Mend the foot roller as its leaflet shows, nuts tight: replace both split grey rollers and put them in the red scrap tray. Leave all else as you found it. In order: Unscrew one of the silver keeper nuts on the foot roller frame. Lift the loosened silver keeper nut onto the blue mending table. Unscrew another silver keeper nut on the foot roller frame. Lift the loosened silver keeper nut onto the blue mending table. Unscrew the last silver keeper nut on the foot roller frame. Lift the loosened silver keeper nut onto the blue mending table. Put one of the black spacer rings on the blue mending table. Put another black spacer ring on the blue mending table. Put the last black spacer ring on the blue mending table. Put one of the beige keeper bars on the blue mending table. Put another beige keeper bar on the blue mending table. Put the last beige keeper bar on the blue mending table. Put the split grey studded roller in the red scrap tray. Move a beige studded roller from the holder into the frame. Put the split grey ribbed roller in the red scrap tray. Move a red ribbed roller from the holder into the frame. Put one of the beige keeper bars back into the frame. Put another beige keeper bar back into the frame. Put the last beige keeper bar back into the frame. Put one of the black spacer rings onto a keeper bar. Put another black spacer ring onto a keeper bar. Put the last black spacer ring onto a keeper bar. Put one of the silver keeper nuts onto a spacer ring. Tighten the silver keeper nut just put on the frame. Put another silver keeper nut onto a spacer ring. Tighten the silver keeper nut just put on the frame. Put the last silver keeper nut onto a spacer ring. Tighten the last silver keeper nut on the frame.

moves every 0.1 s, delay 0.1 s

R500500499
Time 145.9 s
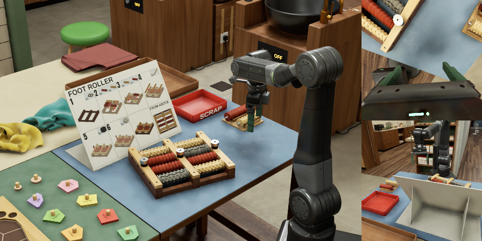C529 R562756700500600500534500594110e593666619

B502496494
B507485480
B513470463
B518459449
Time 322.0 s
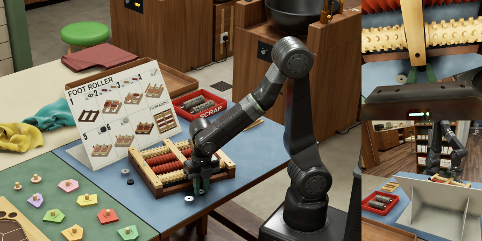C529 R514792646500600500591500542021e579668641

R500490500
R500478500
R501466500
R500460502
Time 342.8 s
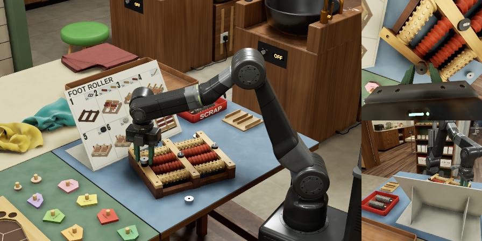C529 R466776669500600500598500480037e548680648

R501499500500445500500
R501499500500445500500
R502499500500445500500
R502499500500445500500
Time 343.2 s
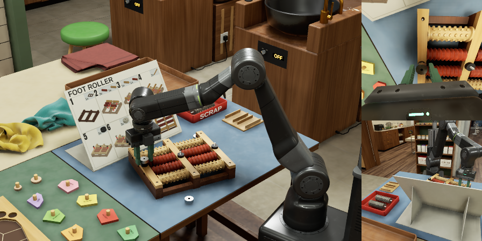C529 R466776669500600500573500568037e548680648

R501499500500445500500
R501499500500445501500
R501499500500445501500
R501499500501446500500
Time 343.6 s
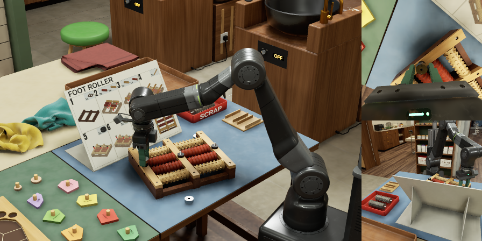C529 R466776669500600500497500600037e548680648

R501499500501445500500
R501499500500445500500
R502499501500445500500
R502500500500445500500
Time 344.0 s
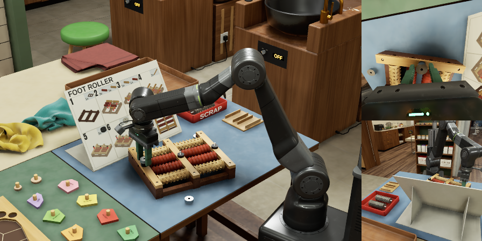C529 R466776669500600500423500564037e548680648

R501499500500445500500
R501499500500445500500
R501499500500445501500
R501499500500445501500
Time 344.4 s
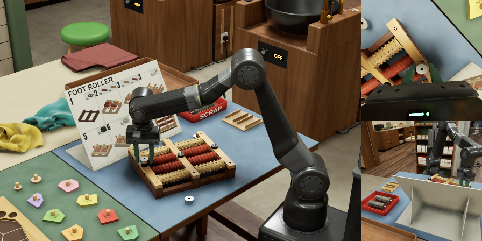C529 R466776669500600500401500485037e548680648

R501499500500445500500
R501499500500449500480
R501499500500469500500
R502499500500490501500
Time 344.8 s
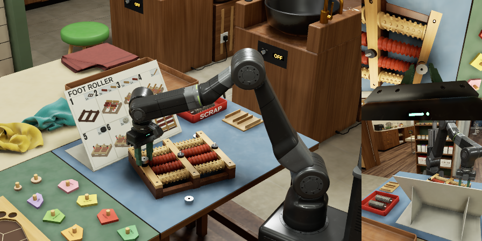C529 R466776669500600500439500420037e548680648

hold
R501499500500500500500
hold
hold
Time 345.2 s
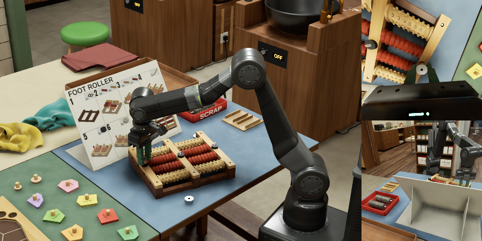C529 R466776669500600500443500418027e548680648

hold
R501499501500524500500
R501499501500547500500
R501499501500554500500
R501499501500555500500
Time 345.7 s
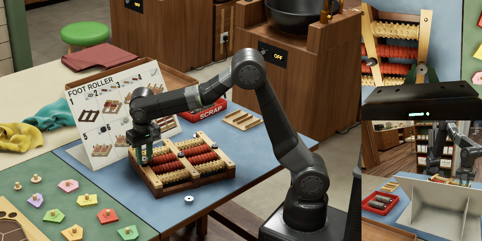C529 R466776669499600500408499461027e548680648

R501499501500555500500
R501499501500555500500
R501499501500556500500
R501499501499556500500
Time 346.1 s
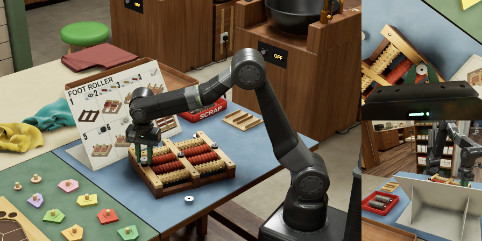C529 R466776669500600500406499533027e548680648

R502499501499555500500
R502499501500555500500
R502499501500555500500
R502499501499555500500
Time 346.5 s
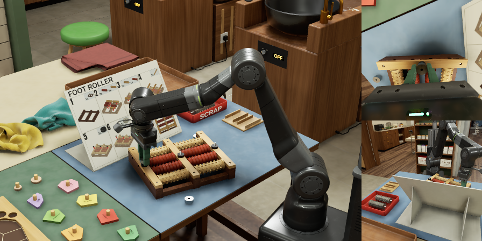C529 R466776669500600500463500593027e548680648

R502499501499556500500
R502499500499556500500
R502499500499555500500
R502499500499555500500
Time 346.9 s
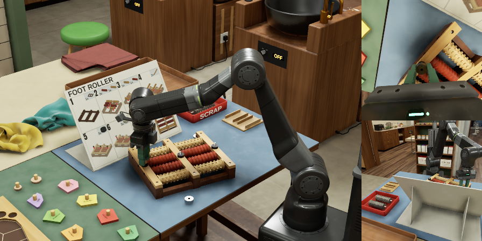C529 R466776669500600500554500584027e548680648

R502499500500555501500
R502499500500555501500
R501499500499555501500
R501499500499555501500
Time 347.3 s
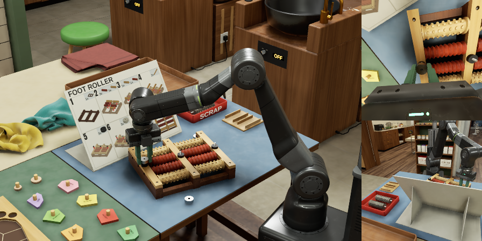C529 R466776669500600500599500515027e548680648

R501499500500555501500
R501499500500555501500
R501499500500555501500
R501499500500555501500
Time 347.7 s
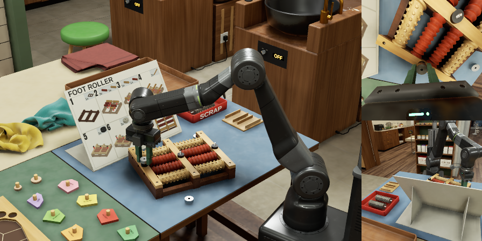C529 R466776669500600500577500436027e548680648

R501499500500555501500
R501499500500551501510
R501499501500532501500
hold
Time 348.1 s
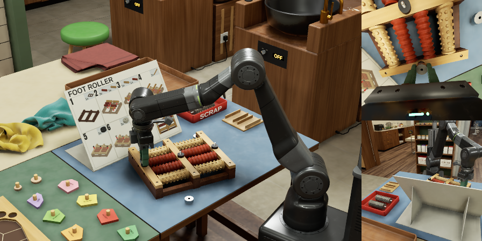C529 R466776669500600500518500402027e548680648

hold
R501499500500500501500
hold
R501499500500496500500
